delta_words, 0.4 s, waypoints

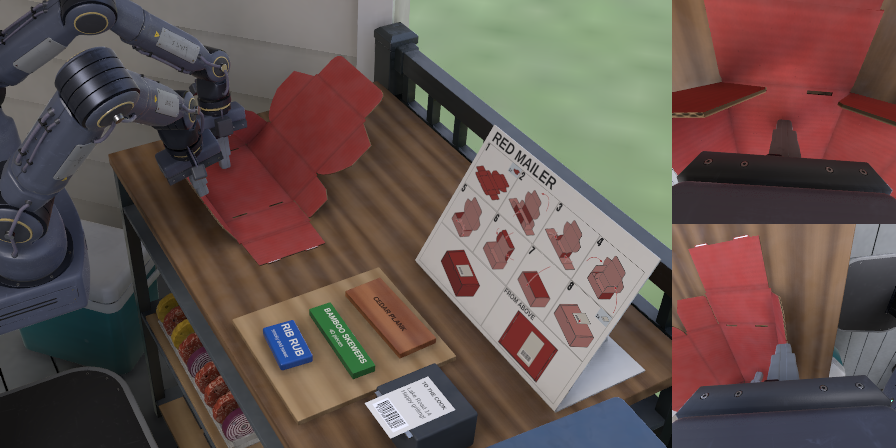R -251 1075 1462, 12 95 28, -86 24 -45, 0. L -234 1167 1683, 9 98 -15, 88 -1 47, 0. Base. Camera 2043, 0 62 78, 100 -1 0

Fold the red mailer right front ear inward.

R left 6 down 34 near 28 tipaway 1 cw 1 tipright 7 open 1 L left 2 down 18 tipaway 0 open 1 B500500500
